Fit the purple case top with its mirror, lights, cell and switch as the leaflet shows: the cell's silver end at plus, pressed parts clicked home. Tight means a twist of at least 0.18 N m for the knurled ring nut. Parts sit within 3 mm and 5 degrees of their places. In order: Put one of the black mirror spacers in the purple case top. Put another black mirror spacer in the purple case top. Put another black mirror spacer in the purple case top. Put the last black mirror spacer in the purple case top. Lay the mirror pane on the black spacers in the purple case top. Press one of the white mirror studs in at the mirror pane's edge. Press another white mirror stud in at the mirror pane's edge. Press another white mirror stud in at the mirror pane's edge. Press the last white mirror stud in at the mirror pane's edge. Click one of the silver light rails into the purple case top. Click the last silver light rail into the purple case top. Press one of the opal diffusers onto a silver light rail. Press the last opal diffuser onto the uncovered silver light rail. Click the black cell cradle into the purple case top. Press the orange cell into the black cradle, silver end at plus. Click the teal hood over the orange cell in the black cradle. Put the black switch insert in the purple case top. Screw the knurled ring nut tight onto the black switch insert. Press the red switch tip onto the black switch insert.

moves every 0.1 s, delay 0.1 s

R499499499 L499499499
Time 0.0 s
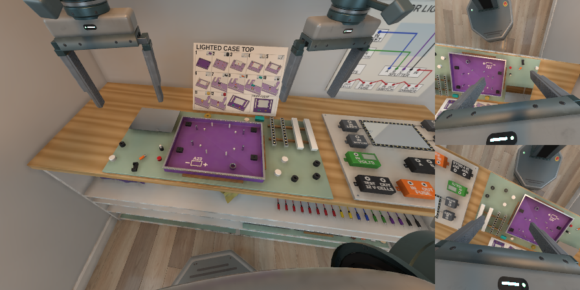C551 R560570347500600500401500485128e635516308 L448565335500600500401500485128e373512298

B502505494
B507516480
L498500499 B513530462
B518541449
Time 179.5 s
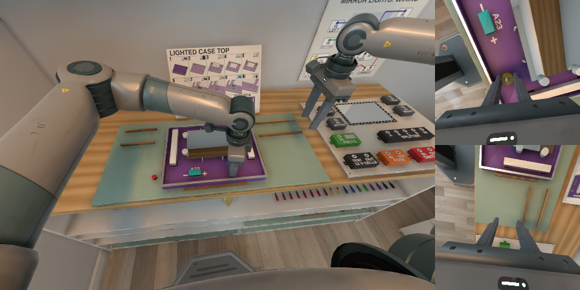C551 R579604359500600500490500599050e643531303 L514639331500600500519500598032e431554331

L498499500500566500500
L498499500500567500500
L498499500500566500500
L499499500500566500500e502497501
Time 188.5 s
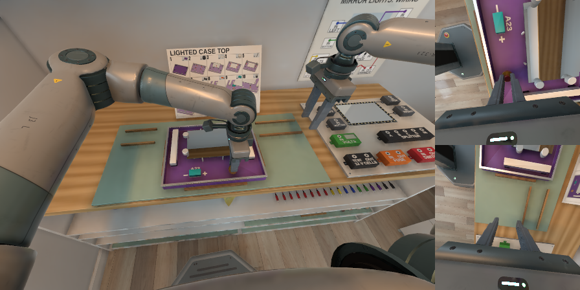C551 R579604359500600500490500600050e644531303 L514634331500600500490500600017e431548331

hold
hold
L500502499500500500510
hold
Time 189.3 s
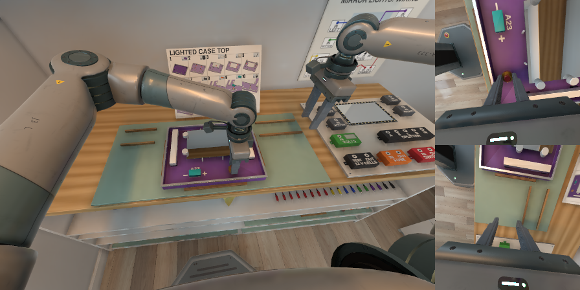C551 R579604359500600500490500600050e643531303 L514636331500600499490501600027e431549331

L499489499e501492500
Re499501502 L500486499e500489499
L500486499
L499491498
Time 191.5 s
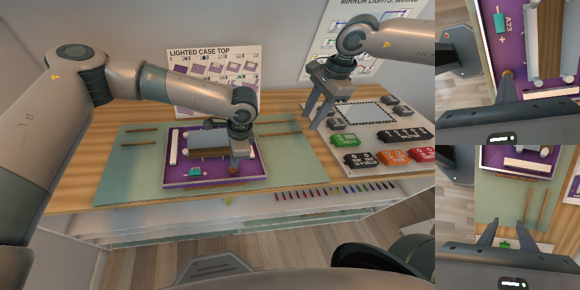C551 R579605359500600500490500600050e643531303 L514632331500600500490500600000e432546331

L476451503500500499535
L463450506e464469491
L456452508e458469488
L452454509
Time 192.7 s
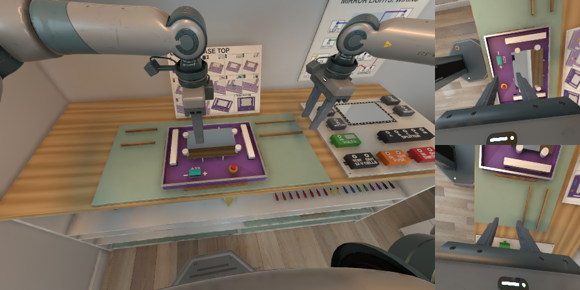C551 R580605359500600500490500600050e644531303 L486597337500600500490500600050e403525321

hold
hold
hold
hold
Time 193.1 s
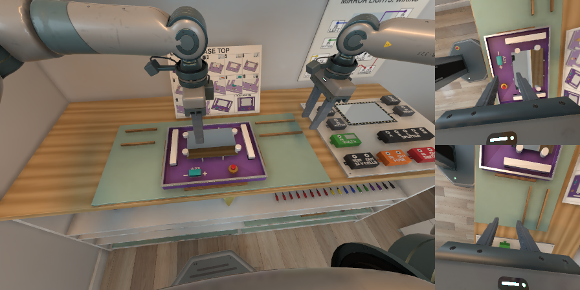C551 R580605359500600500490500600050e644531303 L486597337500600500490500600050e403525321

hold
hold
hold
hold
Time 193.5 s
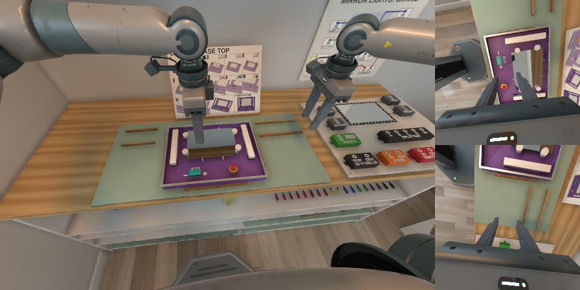C551 R580605359500600500490500600050e644531303 L486597337500600500490500600050e403525321

done
